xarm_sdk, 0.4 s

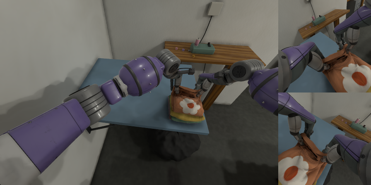R 591 -212 98, -16 23 -96, 97 23 -11, 2, tips 12 34 125, 22 50 126, 4 52 127, -13 47 122. L 592 -119 104, -17 -22 -96, -96 26 11, 2, tips 17 -32 125, 17 -50 125, 5 -48 126, -12 -47 122. Base. Head 8 48. Camera 151 11 545, 66 9 -74, 14 -99 0
right.set_servo_cartesian([590.8, -212.2, 98.2, -173.4, -14.9, 101.8])
right.set_gripper_position(17)
right.move_thumb(12.0, 33.8, 125.1)
right.move_index(21.8, 50.0, 125.5)
right.move_middle(3.6, 51.6, 127.1)
right.move_ring(-12.5, 47.3, 121.8)
left.set_servo_cartesian([592.0, -118.9, 104.1, 173.6, -14.7, -103.4])
left.set_gripper_position(16)
left.move_thumb(16.7, -32.4, 125.3)
left.move_index(16.9, -50.1, 125.2)
left.move_middle(4.8, -48.3, 125.6)
left.move_ring(-12.1, -47.1, 121.5)
base.move(0.0, 0.0, 0.0)
head.move(8.0, 47.9)

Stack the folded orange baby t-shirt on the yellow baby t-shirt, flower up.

right.set_servo_cartesian([597.3, -213.4, 84.3, -172.9, -14.9, 101.7])
right.set_gripper_position(0)
right.move_thumb(17.4, 60.0, 115.5)
right.move_index(19.6, 35.4, 119.6)
right.move_middle(4.1, 42.3, 122.0)
left.set_servo_cartesian([597.5, -119.7, 91.0, 173.2, -14.9, -103.3])
left.set_gripper_position(0)
left.move_thumb(17.5, -57.6, 116.4)
left.move_index(19.7, -34.5, 119.1)
left.move_middle(4.9, -42.1, 122.2)
base.move(0.2, -0.1, 0.0)
